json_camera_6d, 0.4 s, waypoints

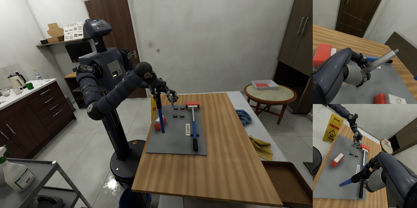R 5 -40 807, 14 84 53, 43 -53 73, 12, tips 11 28 124, 15 66 125, 7 45 63, -10 43 56, -22 42 51. L 129 -26 1190, -4 85 -52, -98 7 19, 14, tips 15 -34 124, 24 -62 125, 6 -62 125, -10 -43 56, -22 -42 51. Base. Camera 1583, -14 -85 -51
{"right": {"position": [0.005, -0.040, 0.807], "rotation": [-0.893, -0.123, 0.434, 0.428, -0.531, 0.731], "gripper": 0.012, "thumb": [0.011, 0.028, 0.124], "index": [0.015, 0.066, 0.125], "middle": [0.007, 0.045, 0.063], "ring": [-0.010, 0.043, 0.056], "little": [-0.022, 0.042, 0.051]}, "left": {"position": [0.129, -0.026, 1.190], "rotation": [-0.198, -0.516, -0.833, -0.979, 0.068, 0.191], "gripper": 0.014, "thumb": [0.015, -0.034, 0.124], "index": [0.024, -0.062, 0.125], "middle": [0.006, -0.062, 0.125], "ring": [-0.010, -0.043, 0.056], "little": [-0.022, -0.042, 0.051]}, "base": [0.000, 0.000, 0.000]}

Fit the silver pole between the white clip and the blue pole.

{"right": {"position": [0.005, -0.040, 0.807], "rotation": [-0.893, -0.123, 0.434, 0.428, -0.531, 0.731], "gripper": 0.000, "thumb": [0.016, 0.054, 0.115], "index": [0.019, 0.040, 0.115], "middle": [0.007, 0.045, 0.063], "ring": [-0.010, 0.044, 0.055], "little": [-0.021, 0.042, 0.051]}, "left": {"position": [0.111, -0.029, 1.165], "rotation": [-0.159, -0.780, -0.605, -0.986, 0.095, 0.136], "gripper": 0.000, "thumb": [0.017, -0.056, 0.116], "index": [0.022, -0.051, 0.121], "middle": [0.005, -0.051, 0.120], "ring": [-0.010, -0.044, 0.055], "little": [-0.021, -0.041, 0.051]}, "base": [0.000, 0.000, 0.000]}
